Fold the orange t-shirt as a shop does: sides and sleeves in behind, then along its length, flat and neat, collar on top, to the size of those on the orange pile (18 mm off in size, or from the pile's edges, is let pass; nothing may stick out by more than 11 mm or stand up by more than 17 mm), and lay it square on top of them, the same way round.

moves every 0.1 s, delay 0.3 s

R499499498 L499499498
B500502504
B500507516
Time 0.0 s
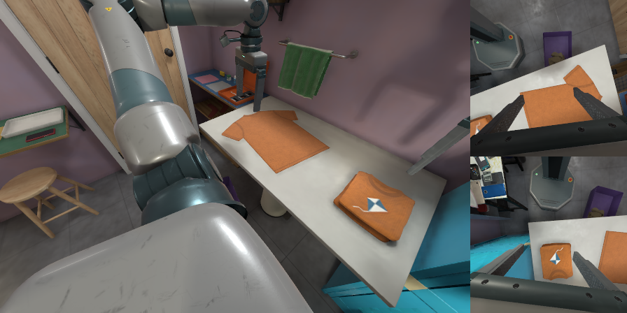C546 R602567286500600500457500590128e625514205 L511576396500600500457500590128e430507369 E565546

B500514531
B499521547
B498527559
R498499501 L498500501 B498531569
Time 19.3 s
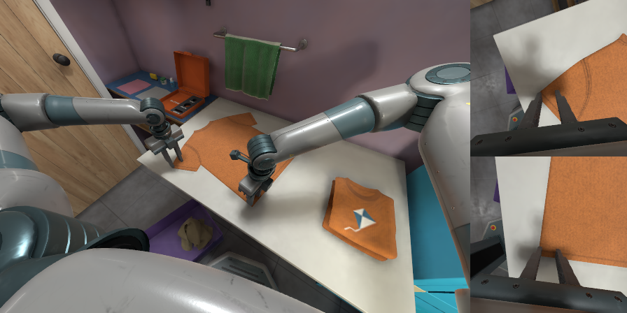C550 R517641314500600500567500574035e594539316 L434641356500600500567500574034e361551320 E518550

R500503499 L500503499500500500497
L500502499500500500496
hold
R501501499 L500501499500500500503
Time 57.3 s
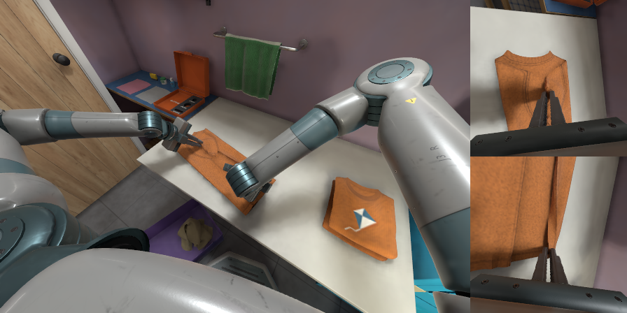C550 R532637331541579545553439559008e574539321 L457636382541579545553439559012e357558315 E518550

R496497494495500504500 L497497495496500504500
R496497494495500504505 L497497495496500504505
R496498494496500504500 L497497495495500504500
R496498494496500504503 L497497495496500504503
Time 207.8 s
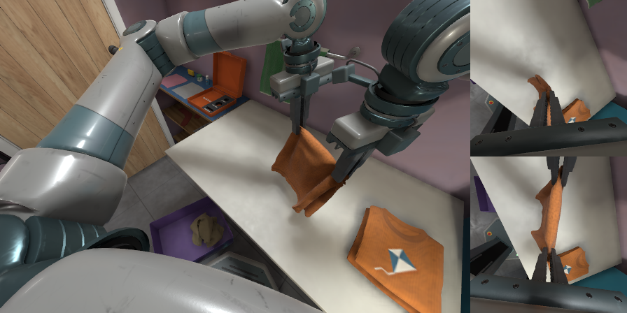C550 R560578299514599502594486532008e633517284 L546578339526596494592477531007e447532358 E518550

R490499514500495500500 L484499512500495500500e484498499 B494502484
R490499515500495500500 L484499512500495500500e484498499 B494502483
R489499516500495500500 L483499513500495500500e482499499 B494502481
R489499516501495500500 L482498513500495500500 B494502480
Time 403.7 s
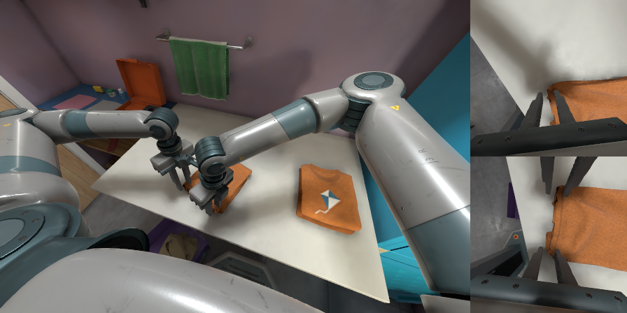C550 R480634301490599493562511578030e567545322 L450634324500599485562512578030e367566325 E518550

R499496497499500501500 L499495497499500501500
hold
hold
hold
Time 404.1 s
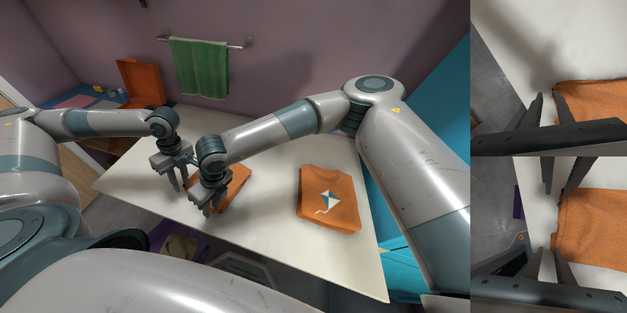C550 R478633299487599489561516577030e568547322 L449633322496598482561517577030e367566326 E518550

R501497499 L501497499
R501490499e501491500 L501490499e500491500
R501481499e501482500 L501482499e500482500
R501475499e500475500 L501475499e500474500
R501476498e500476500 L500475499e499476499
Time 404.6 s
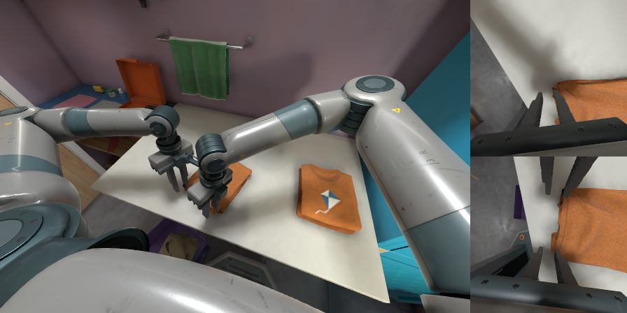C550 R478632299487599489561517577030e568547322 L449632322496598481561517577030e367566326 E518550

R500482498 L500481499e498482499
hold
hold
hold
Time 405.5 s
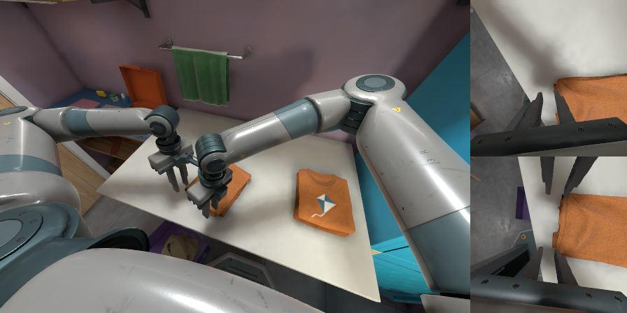C550 R478632299487599489561517577030e568546322 L449632322496598481561517577030e367566326 E518550

R501499503 L500499502 B495502495
R500499503500498500500 L499499502500498500500 B494502494
R500499506 L499499504500498500500 B493502493
R501499507500498500500 L499499505500498500500 B491502492
R501499508500498500500 L499498505500498500500 B491503491
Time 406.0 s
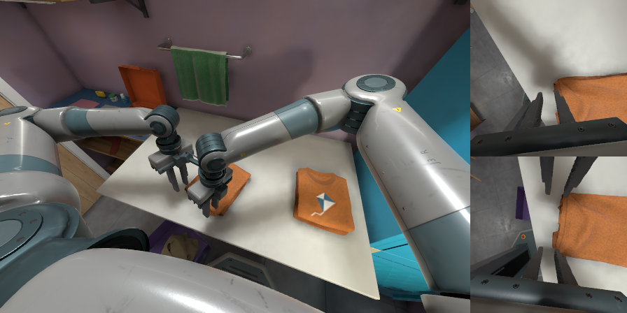C550 R478632299487599489561517578030e568546322 L448632322496598481561517578030e367566325 E518550

R500499509500497500500 L498499506500497500500 B489503490
R500499510 L498499507 B488503489
R500499511501497500500 L498499508500497500500 B487503488
R500499511501497500500 L498498508501497500500 B487504487
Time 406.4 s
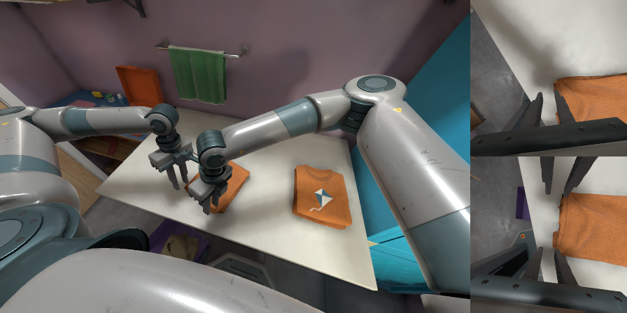C550 R478632302487599488559517579030e568546322 L448632324497598481559518579030e367565325 E518550

R500499513501496501500 L498499509501496500500 B486504486
R499499514500496500500 L497499510501496500500 B485504485
R500499514500496500500 L497499510500496500500 B484504485
R500499515500496500500 L497499510500496500500 B484505484
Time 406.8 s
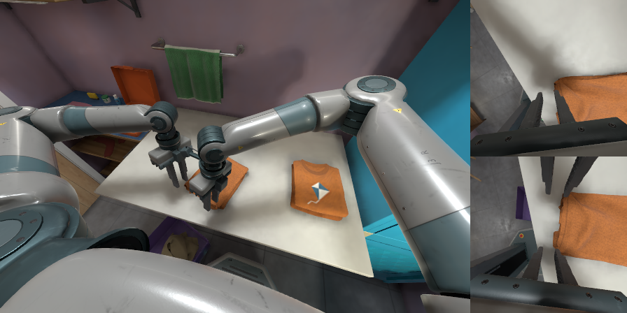C550 R478632305488599488557517581030e569547322 L447632327497598480556518581030e366565324 E518550

R499499515500496500500 L496499510500496500500 B483505484
R499499516500496500500 L495499511500496500500 B483505483
R498500516500496500500 L495499511500496500500 B483505483
R499499516501496500500 L496498511500495500500 B483505483
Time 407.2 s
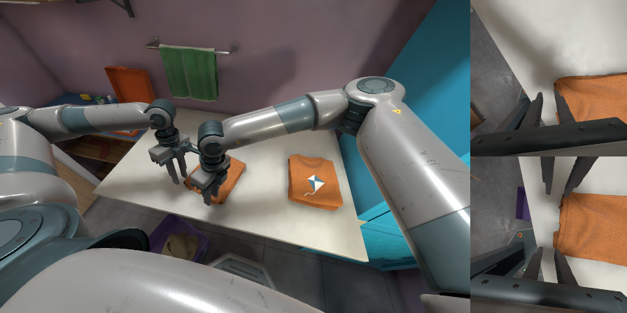C550 R478632310488599487553517583030e569547322 L446632330498598481553517583030e365565323 E518550

R498500516501495500500 L496499511500495500500 B482505484
R498499515501495500500 L495499511501495500500 B482505484
R498499515500496500500 L495499510501496501500 B483505483
R498499515500496500500 L495499510501496501500 B484505483
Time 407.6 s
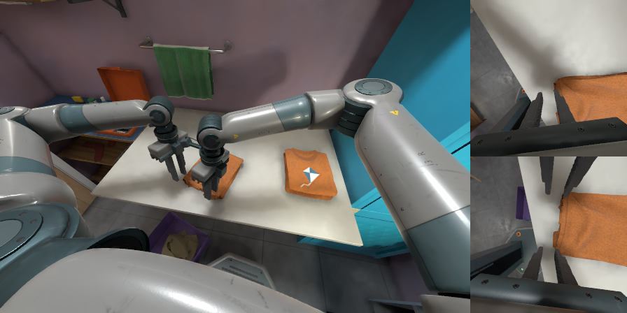C550 R477632315489598487549517585030e568548322 L445632334499598480549518585030e364564322 E518550

R498499516500496501500 L496499510500496500500 B484504484
R497499515500496501500 L496499510500496500500 B484504485
R497499513500496500500 L495499509500496500500 B484504485
R497499512501496500500 L495499508500496500500 B485505486
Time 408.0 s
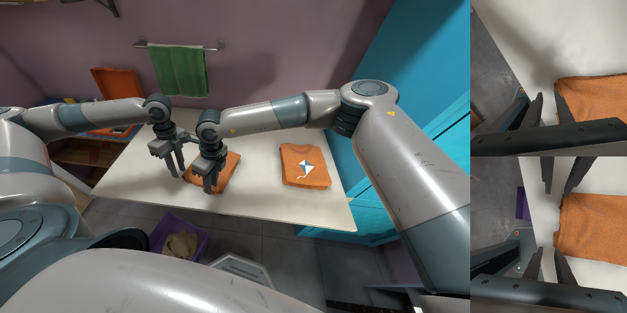C550 R477632321490599486545517588030e567549322 L443632338500598481545517588030e364564322 E518550

R497499512501496500500 L495499508 B486504487
R498499512 L495499508500497500500 B487504488
R498499511500497500500 L497499508501497500500 B488503488
R498499510500497500500 L497498507501497500500 B489503489
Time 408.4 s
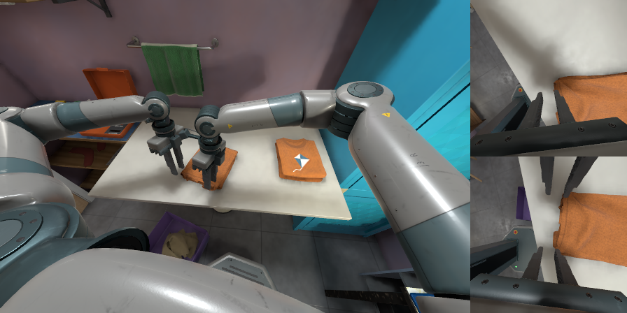C550 R476632325490598486541517590030e565550322 L441632341501598480541518590030e363563321 E518550

R498499509 L497499506501497500500 B491502491
R498499508500498500500 L497499505 B492502492
R498499507500498500500 L497499504500498500500 B493502493
R499499505 L498499503 B493502494
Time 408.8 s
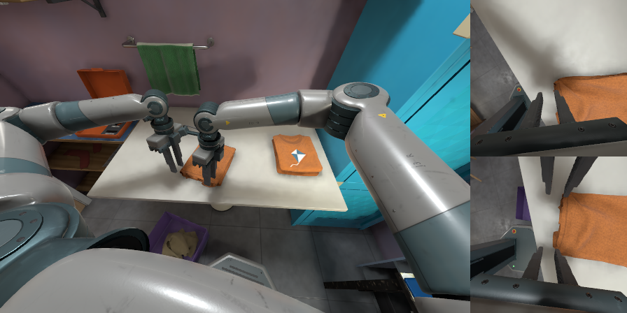C550 R475632329490598485538517591030e563550322 L440632343502598481538517591030e362563320 E518550

R499499504 L498499502500498500500 B495502495
R500499502501499500500 L499499501 B496501496
R500499502
hold
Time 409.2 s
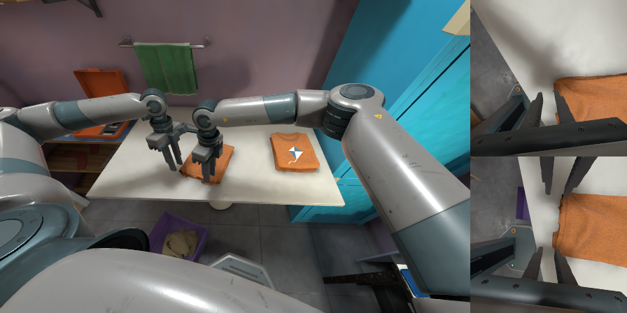C550 R474632332491598485536517592030e562551322 L439632345502598481536517592030e362563320 E518550

hold
hold
hold
hold
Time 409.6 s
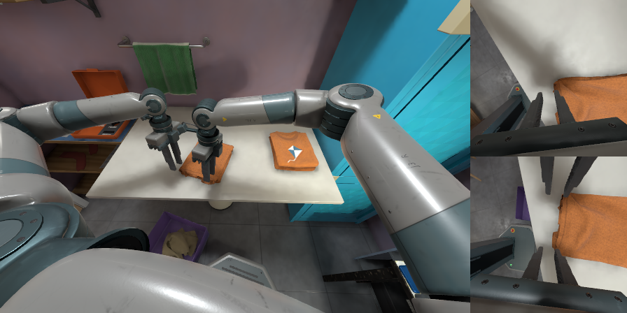C550 R474632333491599486535517592030e561551323 L439632346503598481535517592030e362563320 E518550

R501500500502500499504 L501500500502500499504
R502501502504500498511 L502501503504500498511
R503502504506500496500 L503502505506500496500
R504503506508500495509 L504503506508500495508
R504505507509500494500 L505504507509500495500
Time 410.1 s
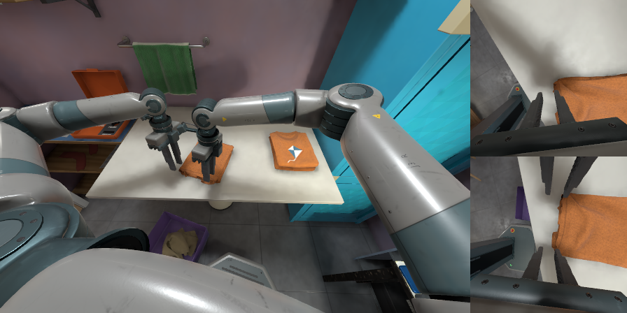C550 R474632333491599486535516592034e561551322 L439632346503598481535517592030e362563319 E518550

R505506507510500494510 L505505508510500495510
R505507507509500494500 L505506508510500495500
R505507506509500494503 L504507507509500495504
R504509504507500495500 L503508505508500495500
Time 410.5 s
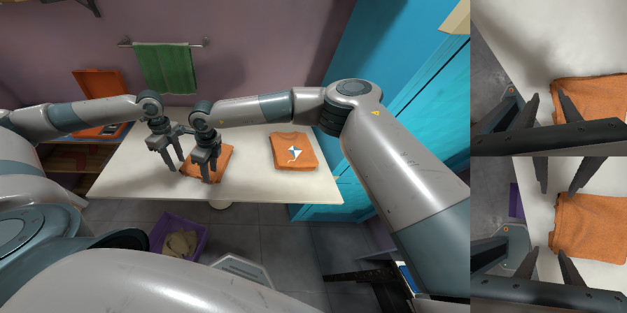C550 R475634335496600493536508593050e559548322 L439634348507599488535509593049e360563317 E518550

R502510503506500496500 L502509504507500496500
R502511502505500497500 L502510502505500497500
R502511501504500497500 L502511501504500497500
R501512501503500498500 L502511501504500498500
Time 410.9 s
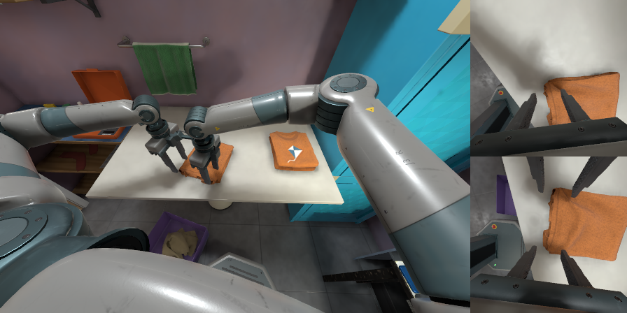C550 R476636337502600503536497593063e555546322 L441636350512599498535498593063e357562313 E518550

R501512500503500498500 L501512500
R501512500 L501512500503500499500
R501511500502500499500 L501512499502500499500
R501511499502500499500 L501511500502500499500
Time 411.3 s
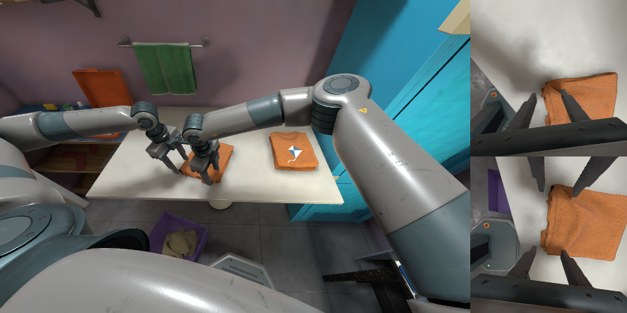C550 R476640338506600507535491593063e553546322 L441640351516599503535492593063e356563311 E518550

R501510499 L501510499
R500508499 L501508500
R500506499 L501507499
R500504499
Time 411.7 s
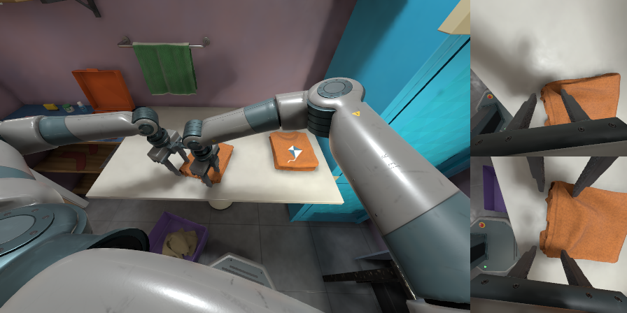C550 R476644338507599509535489593063e551548322 L441644352517598505535489593063e355564310 E518550

hold
hold
hold
R501499499
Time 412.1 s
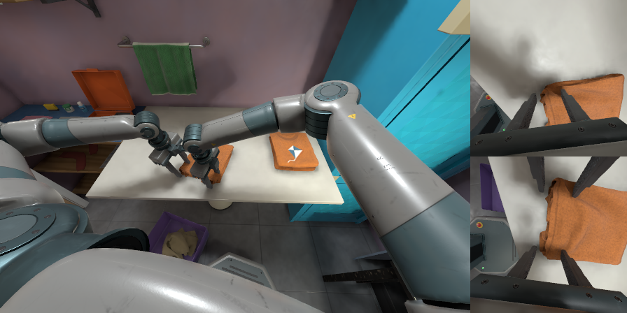C550 R476647338508599510535488593063e551550322 L441647352517598506535488593063e355565310 E518550

hold
R501500499
R501501499 L501500499
R501502499 L501501499
R501502499
R501502499 L501501499
R501502499 L501501499
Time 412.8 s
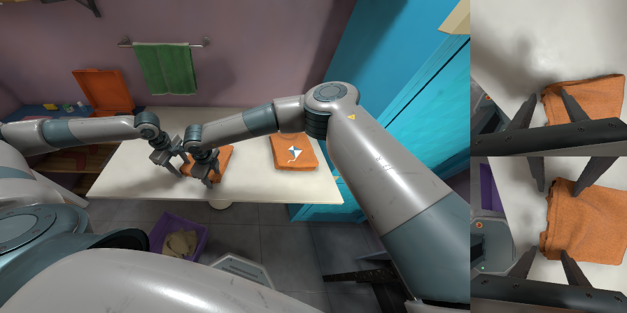C550 R476647339508599510535488593063e551550322 L441647352517598506535488593063e355565310 E518550

R501502499 L501502499
R501502500500500500494 L501502500501500500495
R501502501
R501502502501500499493 L502501502501501499494
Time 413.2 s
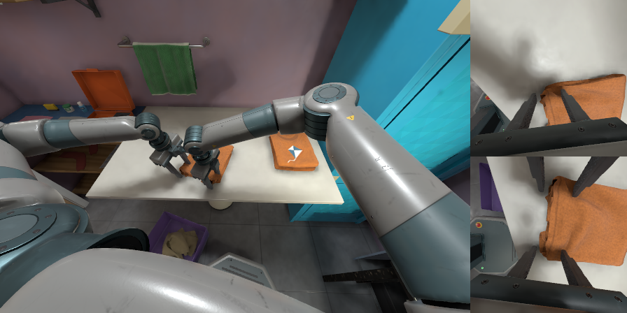C550 R477648339508599510535488593063e551551322 L442648352517598506535488593063e356565311 E518550

R502501502 L502501502501501499500
R502501503502500499493 L502501503502500499493
R503501504502500499500 L502501503
R502502503503500499495 L502500503502500500495
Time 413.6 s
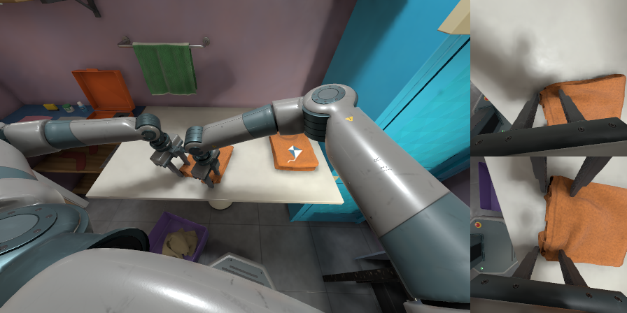C550 R477649339508599510535488593052e550551322 L442648352517598507535487593052e356566311 E518550

R503501504 L502499504503500499500
R502501503503500499494 L502499504503500499494
R503501505503500499500 L502500504503500499500
R502500504503500499494 L503500503503500499494
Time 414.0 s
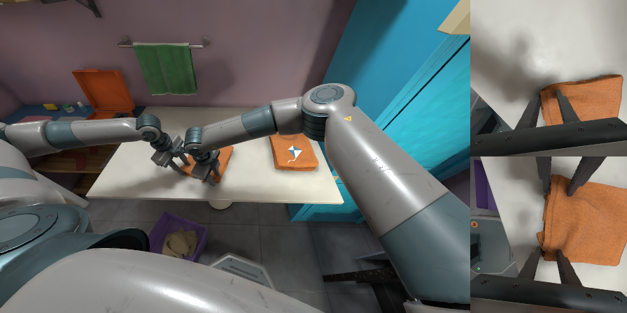C550 R477649341509599513535485592040e550551323 L442649354518598509535485592040e356566311 E518550

R503501504503500499500 L503500503503500499500
R503500503503500499495 L502499503504500499495
R503500503 L502499503
R503500503502500499493 L502499503502500499493
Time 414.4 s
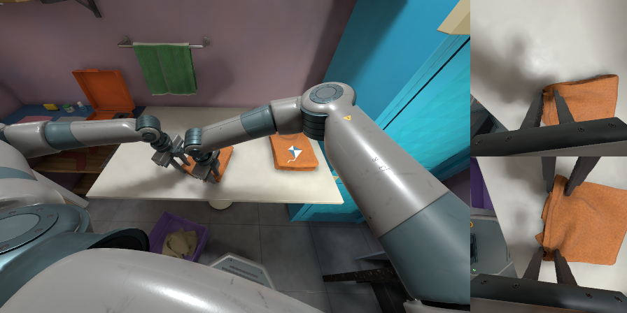C550 R478649342510598516535482592028e549551322 L443649355520597512535482592028e355566311 E518550

R503500504 L502500503
R503500504500500500494 L502500503500500500495
R503500504 L502499503
R503500504500500500495 L503499503500500500495
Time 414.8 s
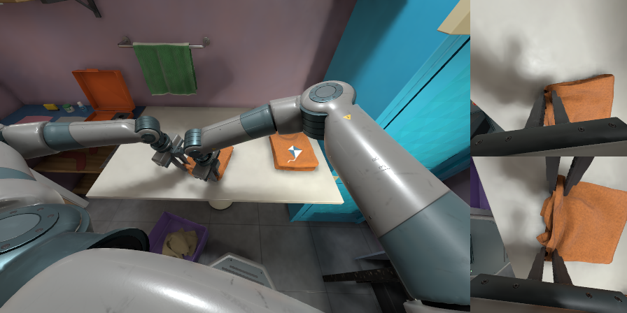C550 R478649343511598518535479591017e549550322 L443649356521597515535479591017e355566310 E518550

R503500504500500500500 L503499504
R503501504500500500495 L502500504500500500495
R503501503500500500495 L501500503500500500495
L501500501
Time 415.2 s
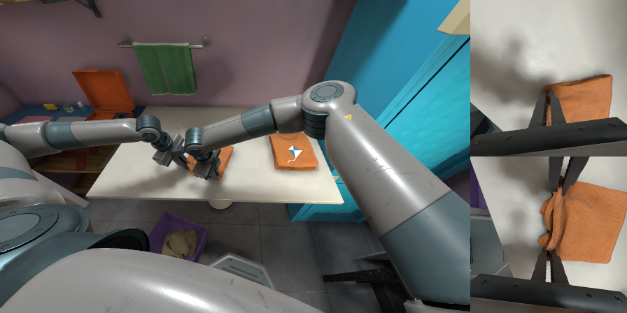C550 R478649344511598518535479591009e549550322 L444649358521597515535479591009e355566311 E518550

R502501500
hold
hold
hold
hold
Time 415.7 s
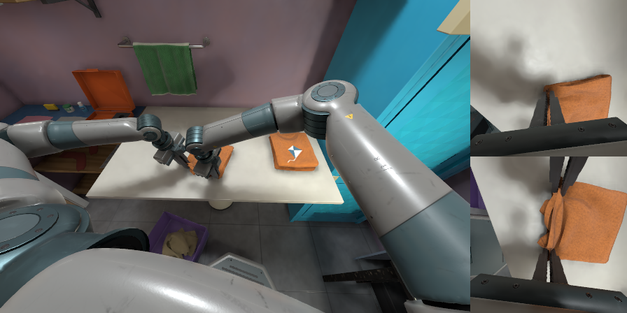C550 R479648345510598519535479591006e550550323 L444649359521597515535478591007e356566311 E518550

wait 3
R501498500499500500500 L500497500499500501500
R501495500 L500494500
R502491500498501500500 L501490501498500502500
R502488500498501500500 L501487500498500502500
R502485500497501501500 L501484501497500502500
R501484501497500501500 L501483501497500501500
R502483501496500502500 L501482501496500501500
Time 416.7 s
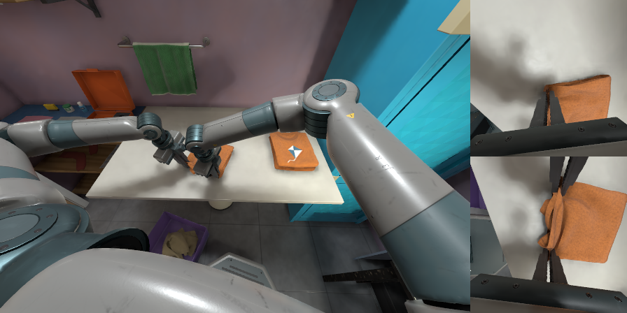C550 R479647345510598518535480592006e550549322 L444647359520597514535480591007e356566312 E518550

R502483502 L502482502496500501500
R502483502496500502500 L502482502496500502500
R502483502 L502483503496500502500
R503484503496500501500 L502483503497500502500
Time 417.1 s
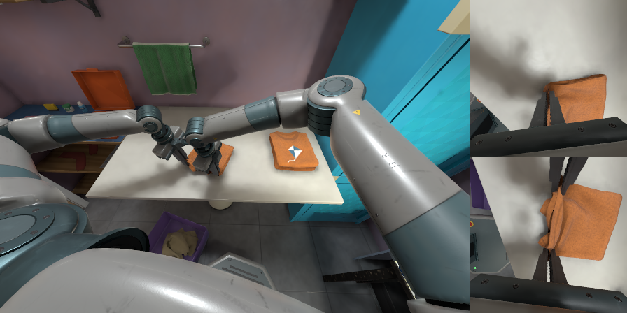C550 R479643346510599514535483592006e552547322 L444643359519598510535483592007e357565313 E518550

R503484503497500501500 L502484503497500502500
R502486503497500501500 L502486503497500502500
R502488502497500501500 L502488503
L501492501498500501500
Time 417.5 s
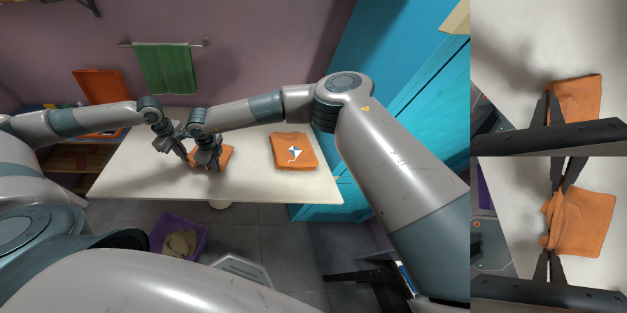C550 R480638347508599511535487593006e554545322 L445638360517598507535487593007e359565316 E518550

L501495500
hold
R501498499
hold
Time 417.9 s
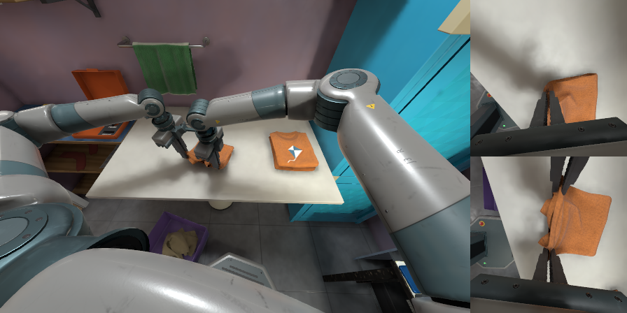C550 R480634348507600507535491593006e555544322 L445634361516599504535491593007e361564318 E518550

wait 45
R501496500 L501496500
R502493501500500501500 L501493501
R502490502 L502490502499500500500
R503487503499500501500 L502487503
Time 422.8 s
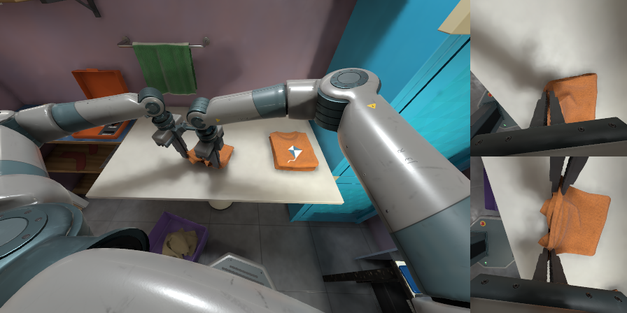C550 R480634348507600507536491593006e555544322 L445633362516599503535491593007e361564318 E518550

R503485504 L503485505498500500500
R503482506498500501500 L503482506
R503480506 L503480507498500501500
R504479508498500501500 L504478507498500501500
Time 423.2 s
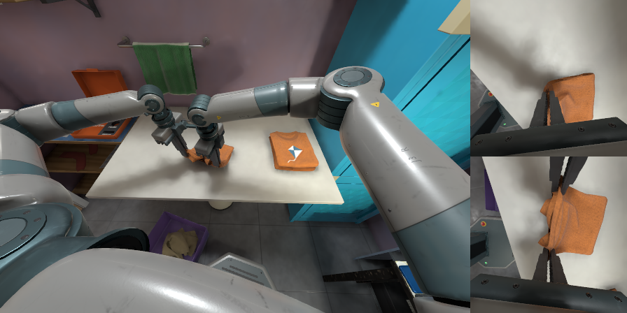C550 R481631349506600506536492593006e556543322 L446631362516599503535492593007e361564319 E518550

R505477509 L504477508
R505476510498500501500 L505476510498500501500
R505475511 L505475511498500501500
R506475513498500500500 L505475513
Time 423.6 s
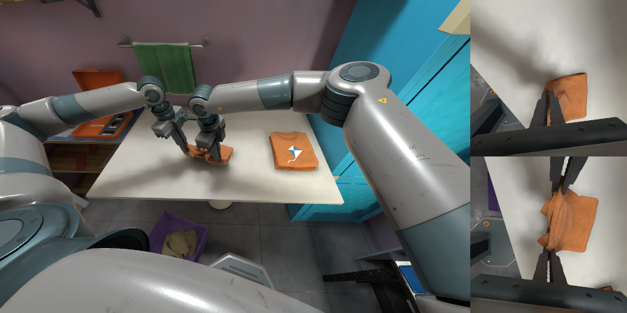C550 R482626351505600504536494593006e557540322 L447626365515599501535494593007e363563321 E518550

R507475514 L506474514498500501500
R507475516499499500500 L507475516
R508475516499499500500 L507475516e514490515
R508476517 L508475517e516491516
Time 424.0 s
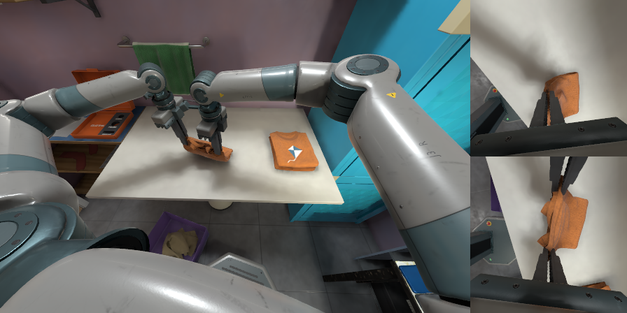C550 R483619355504600502536496593006e558537322 L448619368515599499535496593007e366561325 E518550

R509476518 L508475517500499500500
R510477517 L509476517
R510478517 L510478516499499500500
R511479516499499500500 L510479516
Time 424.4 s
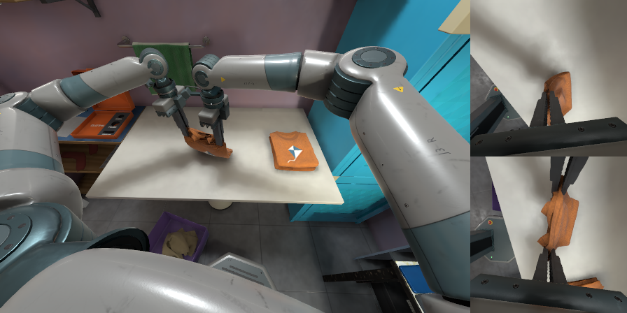C551 R485611360504600501535497594006e558534321 L450611374514599497535498593007e371559329 E518550

R511479515 L511480514
R511480513 L510480512500499500500
R511482511 L510481510
R510484510501499499500 L509483509
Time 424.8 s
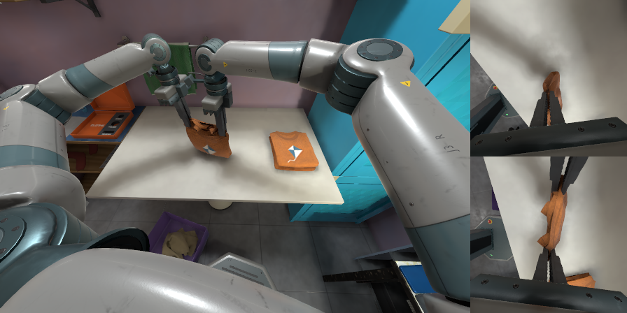C551 R488604366504600501535498594006e557531321 L453604379514599497535498594007e375557334 E518550

R510486509 L509485508
R509487508 L508487507500499500500
R507489506 L507489506
R506490505 L506491504
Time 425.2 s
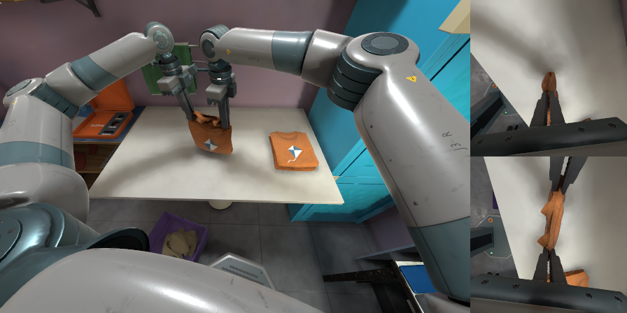C551 R491599371504600500534498594006e557529320 L456599383515599496534498594007e380555337 E518550

hold
hold
hold
L500498499
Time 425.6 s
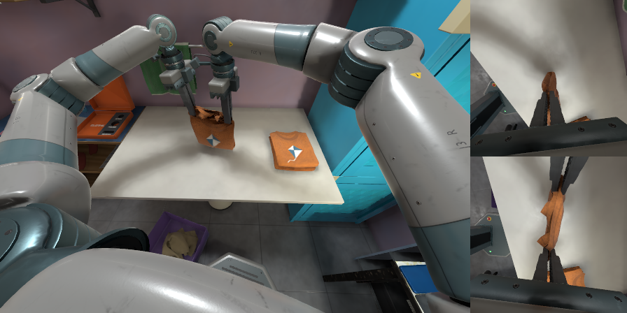C551 R493595373505600501533498594006e557528320 L458595386515599496533498594007e383553340 E518550

hold
hold
hold
hold
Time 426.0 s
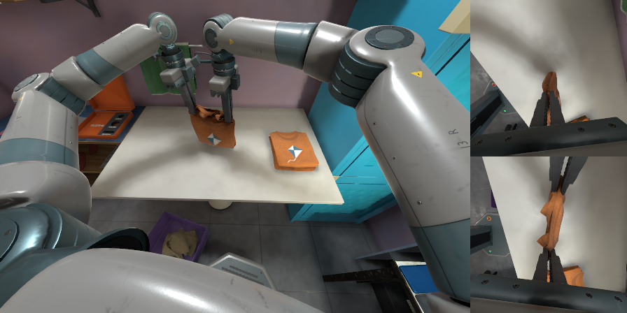C551 R493595374505600501533498594006e557527320 L458595386515599497533498594007e383553340 E518550

hold
hold
hold
hold
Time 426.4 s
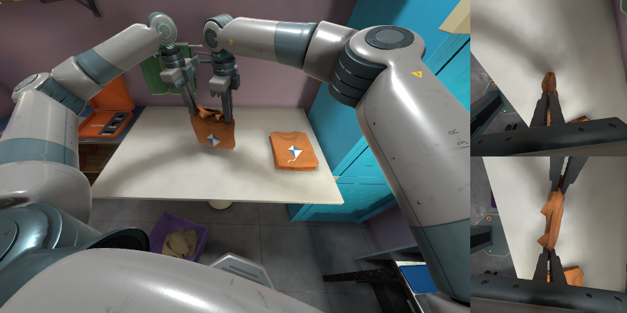C551 R493595374505600501533498594006e557527320 L458595386515599497533498594007e383553340 E518550

hold
R503498498499499500500 L502498498
R504497497 L504497498501499500500
R507496497 L506495497
